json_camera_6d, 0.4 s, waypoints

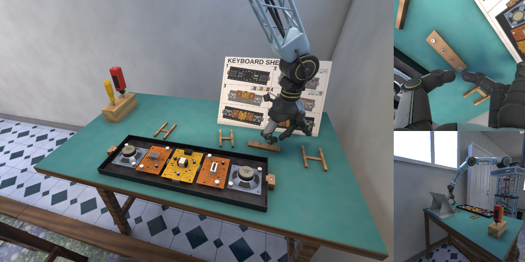R 303 34 726, 4 80 59, 90 -28 32, 13, tips 0 -20 158, 30 124 158, 0 16 160, -30 121 161. Base. Camera 523, -4 -80 -60
{"arm": {"position": [0.303, 0.034, 0.726], "rotation": [-0.427, -0.524, 0.737, 0.904, -0.283, 0.322], "gripper": 0.013, "thumb": [0.000, -0.020, 0.158], "index": [0.030, 0.124, 0.158], "middle": [0.000, 0.016, 0.160], "ring": [-0.030, 0.121, 0.161]}, "base": [0.000, 0.000, 0.000]}

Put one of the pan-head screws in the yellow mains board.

{"arm": {"position": [0.306, 0.046, 0.738], "rotation": [-0.411, -0.531, 0.741, 0.910, -0.281, 0.304], "gripper": 0.012, "thumb": [0.000, -0.019, 0.158], "index": [0.030, 0.124, 0.156], "middle": [0.000, 0.017, 0.160], "ring": [-0.030, 0.124, 0.158]}, "base": [0.000, 0.000, 0.000]}
